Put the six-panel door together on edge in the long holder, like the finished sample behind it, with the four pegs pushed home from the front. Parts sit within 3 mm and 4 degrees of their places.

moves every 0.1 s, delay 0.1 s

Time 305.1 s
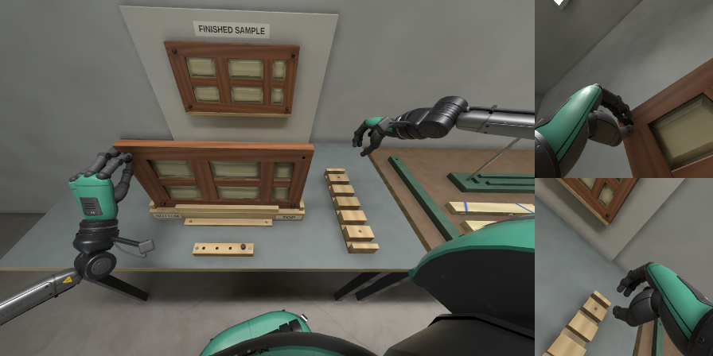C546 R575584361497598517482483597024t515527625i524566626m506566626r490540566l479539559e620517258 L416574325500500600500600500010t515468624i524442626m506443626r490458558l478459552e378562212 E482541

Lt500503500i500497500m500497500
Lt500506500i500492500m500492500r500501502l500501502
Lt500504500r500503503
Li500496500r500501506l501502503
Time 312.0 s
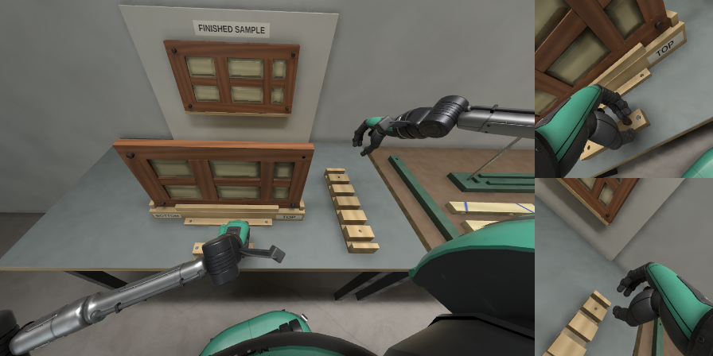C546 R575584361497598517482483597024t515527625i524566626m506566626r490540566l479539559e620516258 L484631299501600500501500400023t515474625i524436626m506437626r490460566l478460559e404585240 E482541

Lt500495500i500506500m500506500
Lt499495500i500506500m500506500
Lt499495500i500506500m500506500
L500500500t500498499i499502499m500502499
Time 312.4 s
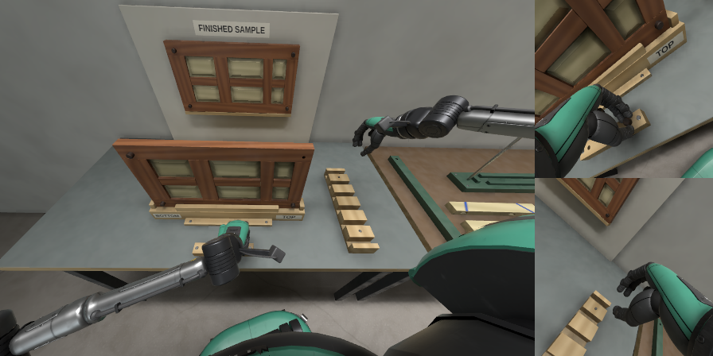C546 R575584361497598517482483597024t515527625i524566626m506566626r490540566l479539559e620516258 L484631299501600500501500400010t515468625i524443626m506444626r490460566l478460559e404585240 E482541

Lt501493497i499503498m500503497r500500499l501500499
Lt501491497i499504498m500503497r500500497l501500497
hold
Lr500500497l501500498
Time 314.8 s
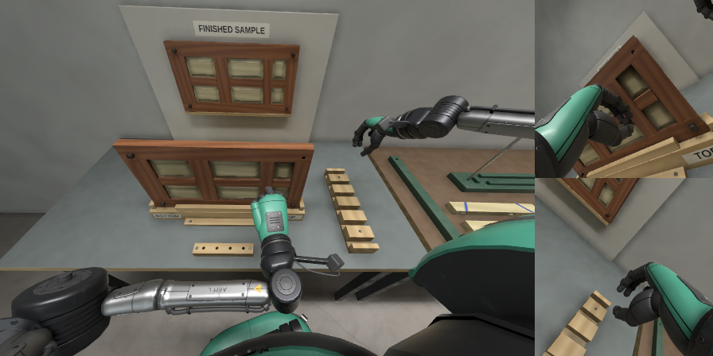C546 R575584361497598517482482597024t515527625i524566626m506566626r490540566l479539559e620517258 L504596316487565575507576436007t515466624i524444626m506445625r490458558l478459552e426585255 E482541

L517480501518503501500e512503501
L516481500519503501500e510497506
L517481500519504501500e510494509
L517481500518504500500
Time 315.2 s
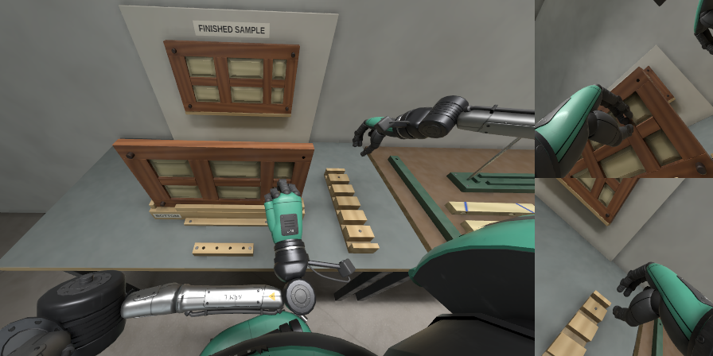C546 R575584361497598517482483597024t515527625i524566626m506566626r490540566l479539559e620517258 L511587317489541590504591459007t515466624i524444626m506445625r490458558l478459552e432587256 E482541

L517482499517504500500e510498504
L517482498517505501500e510502501
L515484499517505501500e509500502
L513485502515504500500e509500502
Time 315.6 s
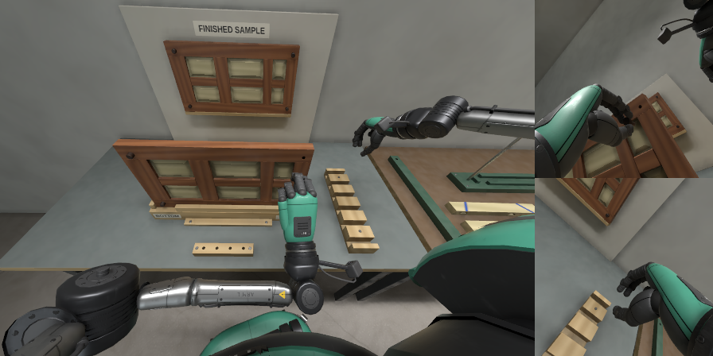C546 R575584361497598517482483597024t515527625i524566626m506566626r490540566l479539559e620517258 L518579317494519598501598481007t515466624i524444626m506445625r490458558l478459552e436586258 E482541

L508489507509503500500e507501500
L504495510504502500500e504502499
L501498508
hold
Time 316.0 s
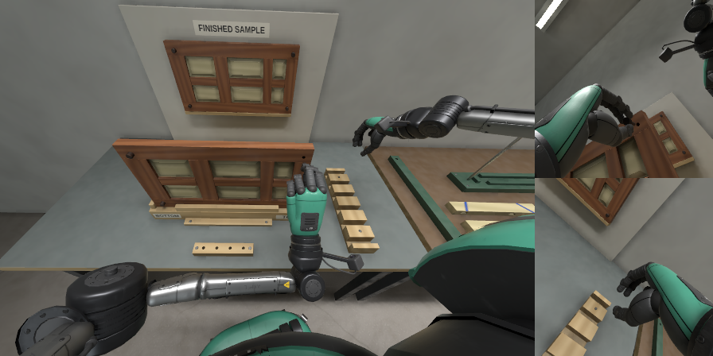C546 R575584361497598517482483597024t515527625i524566626m506566626r490540566l479539559e620516258 L523573319499501600500600499007t515466624i524444626m506445625r490458558l478459552e439586258 E482541

hold
Li498505498m500503499r500499499
hold
L498499501499501500500
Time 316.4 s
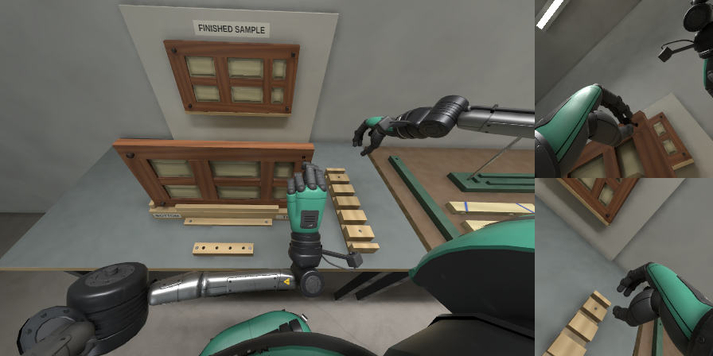C546 R575584361497598517482482597024t515527625i524566626m506566626r490540566l479539559e620516258 L523573320499501600500600499007t515466624i524444626m506445625r490458558l478458552e439586258 E482541

L497498501499502500500
L497497502498503500500
L498497502498503500500
hold
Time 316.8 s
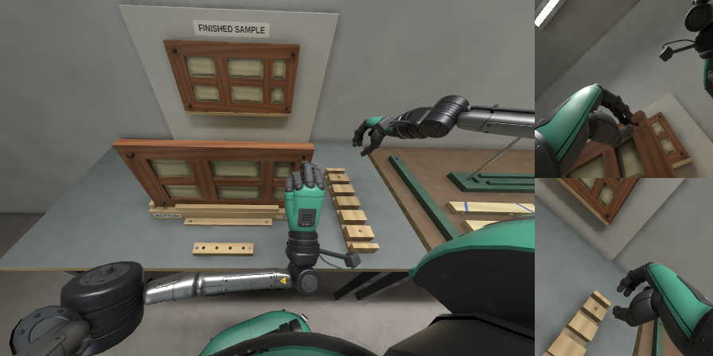C546 R575584361497598517482483597024t515527625i524566626m506566626r490540566l479539559e620516258 L523572321502502600500600498008t515467624i524444626m506445625r490457557l478459552e437585258 E482541

L499500502
L500500504
L500500506
L500499509
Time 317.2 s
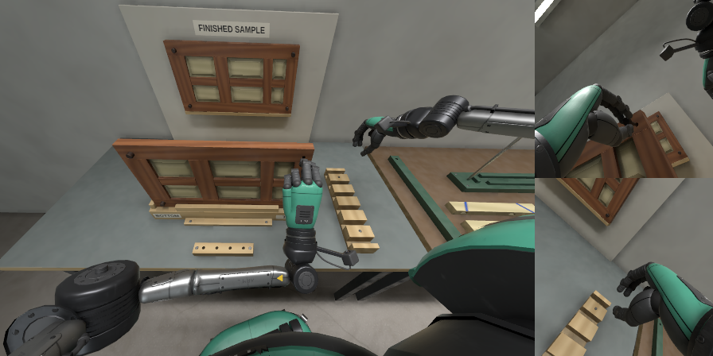C546 R575584361497598517482483597024t515527625i524566626m506566626r490540566l479539559e620516258 L522572322503503600500600497008t515467624i524444626m506445625r490457557l478459552e436585259 E482541

L500499511
L500500510
L500500507
L500499504499500500500
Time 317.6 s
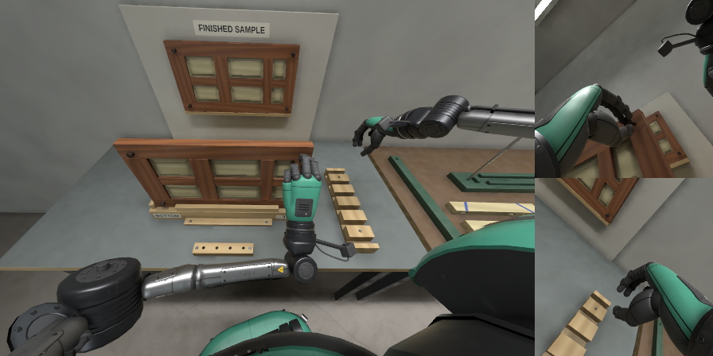C546 R575584361497598517482482597024t515527625i524566626m506566626r490540566l479539559e620516258 L522572326503503600500600497008t515467624i524444626m506445625r490457557l478459552e437584260 E482541

hold
hold
L499500499
Lt501495499i499504499m500502499
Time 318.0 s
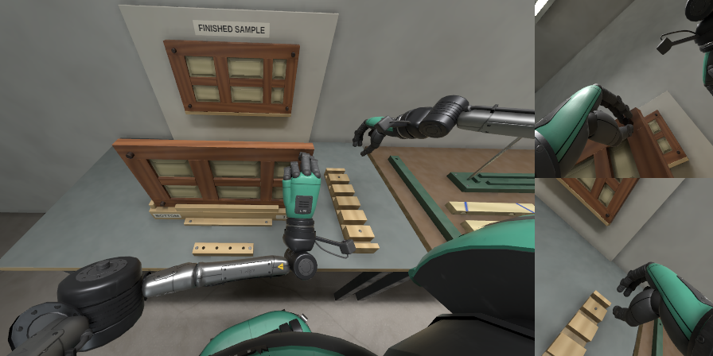C546 R575584361497598517482483597024t515527625i524566626m506566626r490540566l479539559e620516258 L522572327503504600500600496008t515467624i524444625m506445625r490457557l478459552e437584260 E482541

Lt500498500i500501500m500501500
Lt500501500i500499500m500499500
Lt500501500m500499500
Lt500502500i500498500m500498500
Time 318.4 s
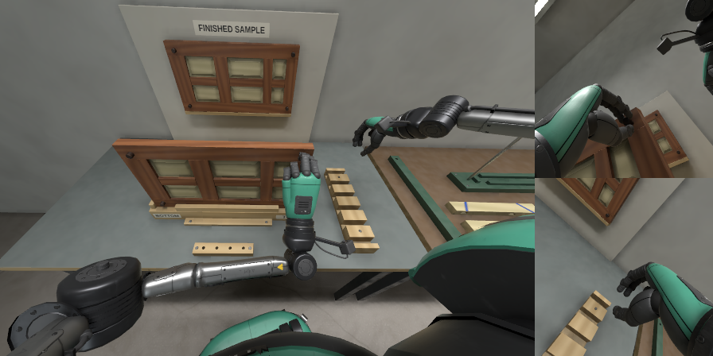C546 R575584361497598517482483597024t515527625i524566626m506566626r490540566l479539559e620516258 L522572327503504600500600496009t516468625i524443626m506444626r490457557l478459552e437584260 E482541

Lt500502500i500498500m500497500
Lt500505500i500493500m500493500r500501501l500501501
Li500492500m500491500r500502503l501502503
Lt500502500r500503504l500501502
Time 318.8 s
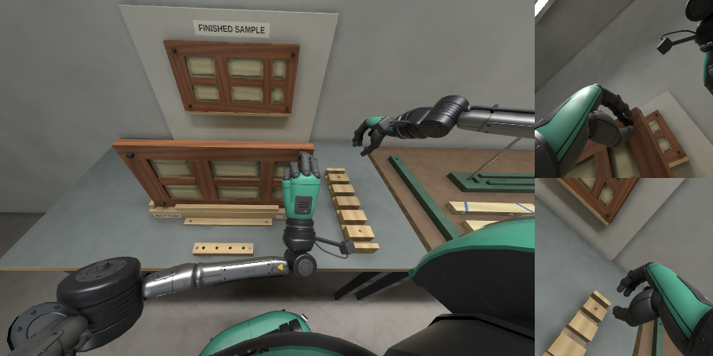C546 R575584361497598517482483597024t515527625i524566626m506566626r490540566l479539559e620516258 L522572327503504600500600496016t515471624i524439626m506440626r490458557l478459552e437584260 E482541

Li500498500m500497500r500501506l501502503
Ll500501505
Lr500499503
Lr500500502
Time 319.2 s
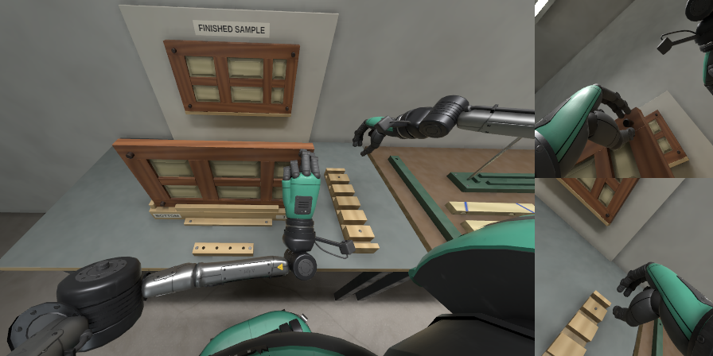C546 R575584361497598517482483597024t515527625i524566626m506566626r490540566l479539559e620516258 L522572327503504600500600496024t515473624i524434626m506434626r490460564l479461556e437584260 E482541

Ll501500501
L500500499r500500501
L500500495
L500499490
L500496488
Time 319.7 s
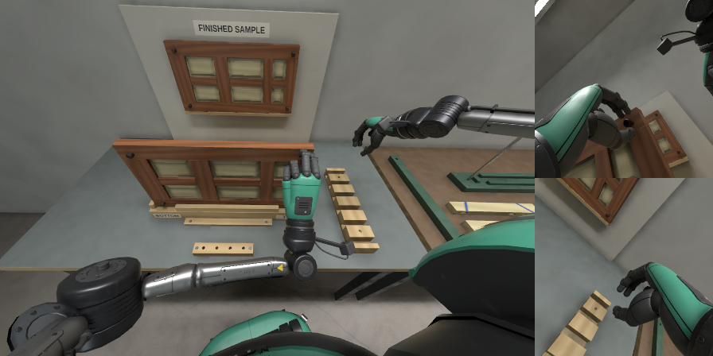C546 R575584361497598517482483597024t515527625i524566626m506566626r490540566l479539559e620516258 L522572326503504600500600496024t515473624i524434626m506434626r490460566l479461559e437584259 E482541

L501492489
L501489495
L501489501
L500493506
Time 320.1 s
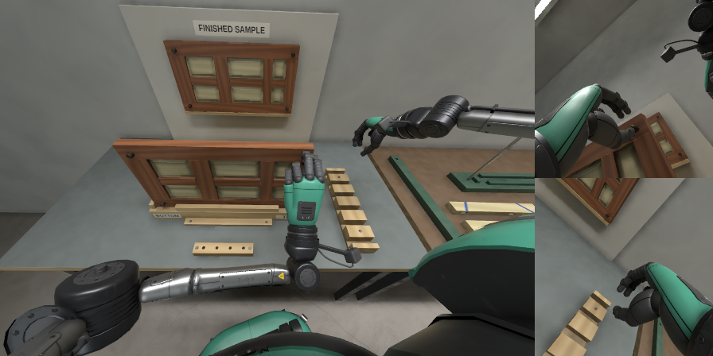C546 R575584361497598517482482597024t515527625i524566626m506566626r490540566l479539559e620516258 L523569322503504600500600496024t515473624i524434626m506434626r490460566l479461559e436585259 E482541

L500497509
L500499508
L500499506
L500499505
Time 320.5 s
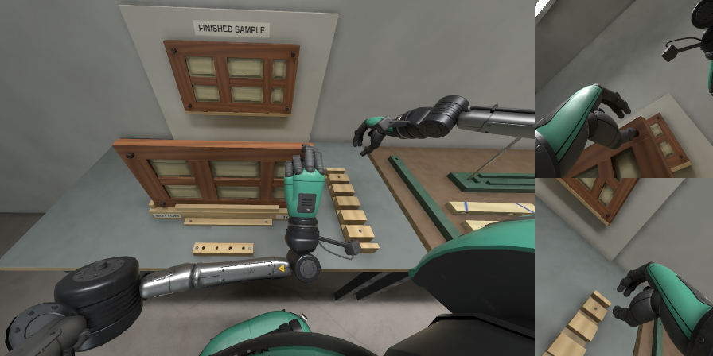C546 R575584361497598517482483597024t515527625i524566626m506566626r490540566l479539559e620516258 L523568325503504600500600496024t515473624i524434626m506434626r490460566l479461559e437584260 E482541

L500499505
Le500496503
hold
hold
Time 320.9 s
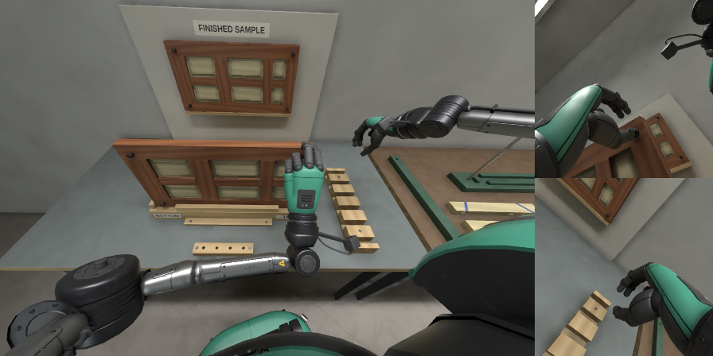C546 R575584361497598517482482597024t515527625i524566626m506566626r490540566l479539559e620516258 L523567327503504600500600496024t515473624i524434626m506434626r490460566l479461559e437583261 E482541

L499500499t499500500
L499500498
L500500497
L500500494
